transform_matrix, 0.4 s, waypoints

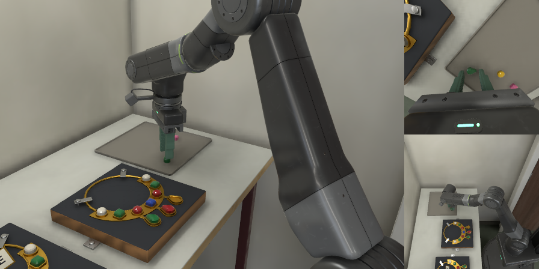R 520 -347 835, 0 0 -100, 67 -74 0, 34. Base. Camera 150 451 1286, 30 -86 -42, -94 -35 5
matrix: 0.740 0.672 0.001 0.520 0.672 -0.740 0.004 -0.347 0.003 -0.002 -1.000 0.835; gripper: 0.034
base: 0.000 0.000 0.000

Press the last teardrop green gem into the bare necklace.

matrix: 0.746 0.666 -0.001 0.519 0.666 -0.746 0.005 -0.347 0.003 -0.004 -1.000 0.822
